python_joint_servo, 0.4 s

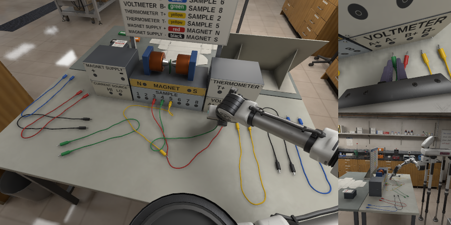R joints 75 99 -104 125 61 -55 62, 735 -97 43, 52 -1 -85, 0 -100 1, 12. Torso joints 606. Base. Head 12 49. Camera 246 16 595, 65 14 -75, 21 -98 0
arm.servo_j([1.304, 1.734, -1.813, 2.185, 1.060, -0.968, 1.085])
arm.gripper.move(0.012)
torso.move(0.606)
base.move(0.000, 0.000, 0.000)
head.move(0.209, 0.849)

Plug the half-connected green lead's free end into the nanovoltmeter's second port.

arm.servo_j([1.275, 1.717, -1.809, 2.128, 1.044, -0.956, 1.068])
arm.gripper.move(0.000)
head.move(0.211, 0.847)
